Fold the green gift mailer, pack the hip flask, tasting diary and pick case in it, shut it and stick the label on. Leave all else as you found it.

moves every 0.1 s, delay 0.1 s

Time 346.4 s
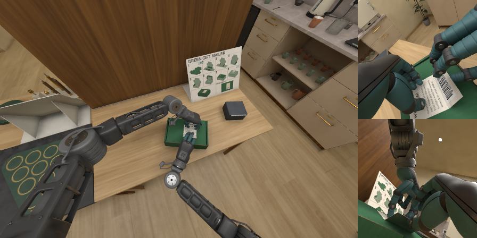C559 R515649313541542581520409537025t517524626i524564625m506564625r490540566e562649206 L520657329500600500400500505027t514472623i524429625m507431625r490460566e424595280 E500560

Rt497515495 Lt500505501m499492503
Rt500503499 Lt501506501
Rt501493503 Li500498500
Rt501492503 L496517498t501507501
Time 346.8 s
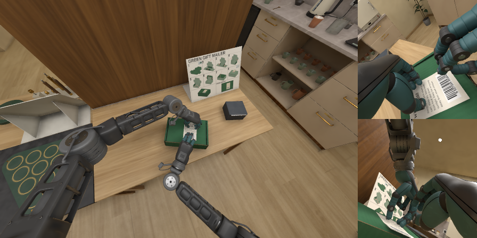C559 R514647311540542581520409537011t514538621i524564625m506564625r490540566e562648205 L520657329500600500400500504028t514472624i524429626m506430625r490460566e425594281 E500560

L495519498
Rt500497501 L495521498t501507502i500499501
L495522498t501501501i499500500m500498501
R500499497 Lt501495500i499503500m500502500r500500498
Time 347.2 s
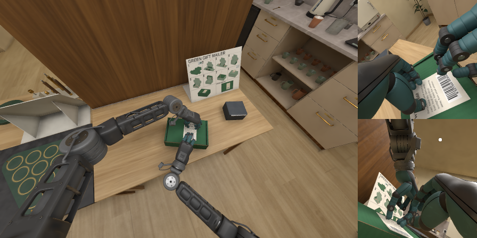C559 R514647311540542581520409537020t514530624i524564625m506564625r490540566e562649205 L520657329500600500400500504029t515473624i524429625m506430625r490460566e425595280 E500560

R499497495e502501501 Lt501490498i499506499m500505499r500500497
R499495494
R499495495 Lt501491498r500500497
R499496494 Lt500493499i499505500r500500497
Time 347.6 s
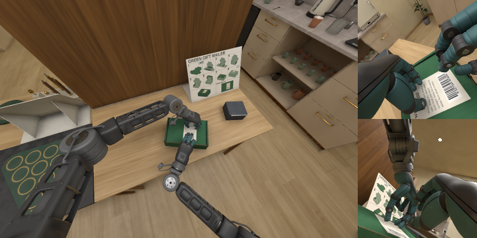C559 R514645310540542581520409537020t514529625i524564625m506564625r490540566e563649204 L520657330500600500400500504024t516471623i524429625m506435624r490459563e425594281 E500560

R499496494 Lt500497500i499504500m500499500
Lt500499500i499503500r500499497
R500499497 Lt500501500m500498501
Li499502500m500498501r500499499
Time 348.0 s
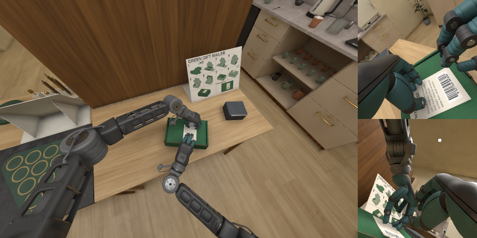C559 R514644309540542581520409537020t514529625i524564625m506564625r490540566e563649204 L520657330500600500400500504024t516471623i524429625m506434624r490459559e425595281 E500560

Lt500501501r500500502
L494522497t500498500i499503500m500499500r500500502
Lt500495500i499504500m501500500r500500499
R499501497
R499502496 Li499505500m500501500r500499497
